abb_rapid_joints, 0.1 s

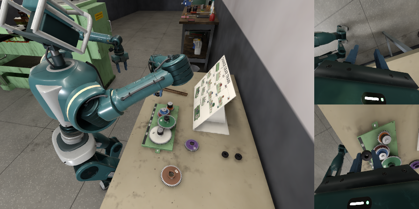R joints 117 29 -119 107 -70 69 39, 426 -104 130, 0 1 -100, 49 -87 -1, 28. L joints 119 61 -122 112 -79 80 -44, 419 292 132, 0 0 -100, 100 0 0, 46. Torso joints 392. Base. Camera -33 -674 687, 47 59 -66, 77 -64 -3
T_ROB_R: MoveAbsJ [117.1,28.9,-119.0,106.9,-70.5,69.3,38.9], vmax, fine, tool0;
T_ROB_R: g_MoveTo 28.5;
T_ROB_L: MoveAbsJ [119.3,61.0,-121.6,111.8,-79.0,80.0,-44.2], vmax, fine, tool0;
T_ROB_L: g_MoveTo 46.5;
Set_torso [391.5];
Set_base [0.0,0.0,0.0];

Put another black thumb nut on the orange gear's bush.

T_ROB_R: MoveAbsJ [115.7,29.8,-118.0,106.1,-71.4,70.4,18.6], vmax, fine, tool0;
T_ROB_R: g_MoveTo 0.3;
Set_base [0.0,0.1,0.0];
